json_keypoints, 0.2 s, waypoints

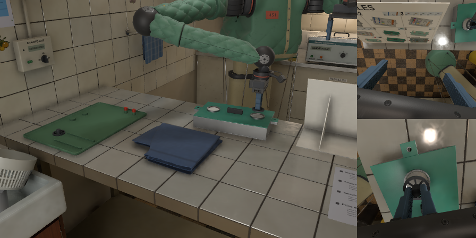R 554 -269 111, 0 0 -100, 81 -59 0, 17. L 657 3 397, 0 0 -100, -81 -59 0, 110. Base. Camera 1707 -850 589, -90 18 -40, 20 98 0
{"right": {"points": [554.3, -269.3, 230.6, 539.6, -258.5, 110.6, 569.0, -280.1, 110.6]}, "left": {"points": [656.9, 3.3, 517.2, 604.4, -35.0, 397.2, 709.2, 41.9, 397.2]}, "base": [0.0, 0.0, 0.000]}

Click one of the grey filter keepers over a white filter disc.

{"right": {"points": [554.9, -269.1, 222.9, 546.6, -263.4, 102.9, 562.9, -275.7, 102.9]}, "left": {"points": [656.5, 3.3, 517.2, 604.6, -35.1, 397.0, 708.9, 42.6, 397.5]}}
